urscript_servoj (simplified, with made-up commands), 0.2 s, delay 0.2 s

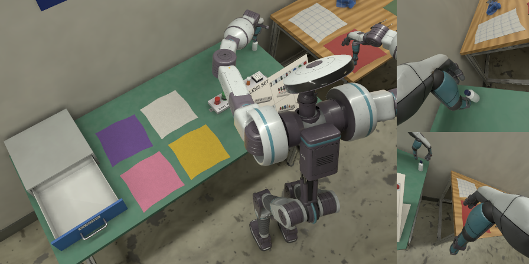R joints 69 107 -50 131 70 -52 47, 517 -502 281, 0 0 -100, 99 -15 0, 119, tips 21 -14 152, 30 130 154, 6 130 155. L joints 106 3 -96 46 84 -44 9, 959 -156 119, 0 0 -100, -80 60 0, 57, tips 21 -19 153, 30 -97 154, 6 -97 154. Torso joints 475. Base. Camera -620 606 1742, 52 -11 -85, -28 -96 -5
right: servoj([1.2128, 1.8615, -0.8735, 2.2826, 1.2265, -0.9147, 0.8250])
right: rq_move(0)
right: set_thumb([0.021, -0.014, 0.152])
right: set_index([0.030, 0.130, 0.154])
right: set_middle([0.006, 0.130, 0.155])
left: servoj([1.8558, 0.0541, -1.6766, 0.8017, 1.4578, -0.7614, 0.1584])
left: rq_move(132)
left: set_thumb([0.021, -0.019, 0.153])
left: set_index([0.030, -0.097, 0.154])
left: set_middle([0.006, -0.097, 0.154])
set_torso([0.475])
set_base([0.000, 0.000, 0.0000])

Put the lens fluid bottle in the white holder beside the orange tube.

left: servoj([1.8057, 0.0403, -1.6771, 0.7655, 1.4217, -0.7198, 0.1557])
left: rq_move(131)
left: set_index([0.030, -0.096, 0.154])
left: set_middle([0.006, -0.096, 0.154])
set_base([0.000, 0.000, 0.0002])
